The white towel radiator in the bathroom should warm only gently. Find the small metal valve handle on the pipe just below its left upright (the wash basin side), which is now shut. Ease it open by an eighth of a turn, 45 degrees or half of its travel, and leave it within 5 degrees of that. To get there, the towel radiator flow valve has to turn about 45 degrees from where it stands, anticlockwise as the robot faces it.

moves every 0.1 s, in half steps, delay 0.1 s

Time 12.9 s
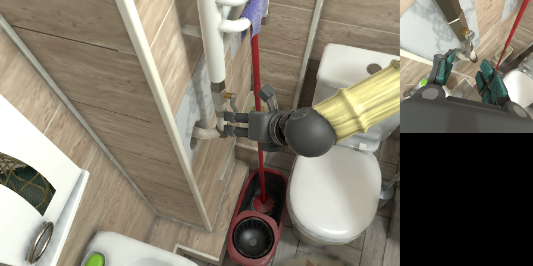C564 R507692347451573548587545521056e643616349

R543432455e585478479
R529452467e570486486
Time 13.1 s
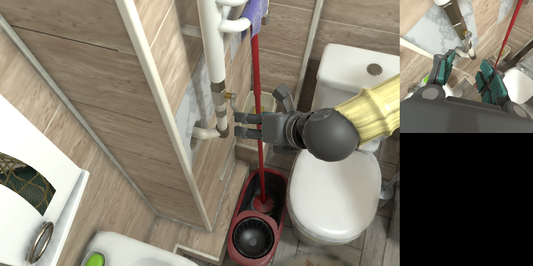C564 R512684342451572549587545521056e648613346

R516472478e557496495
R503490492e545504503
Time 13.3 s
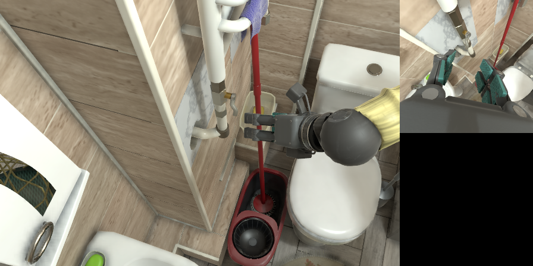C564 R516679338451572549587545521056e651612344

R497500500e538506507
Re536508508
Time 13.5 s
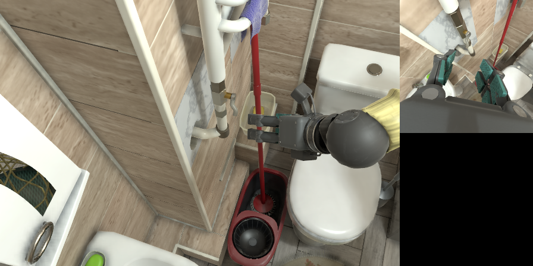C564 R516678337451573549587545521056e651611344

hold
hold
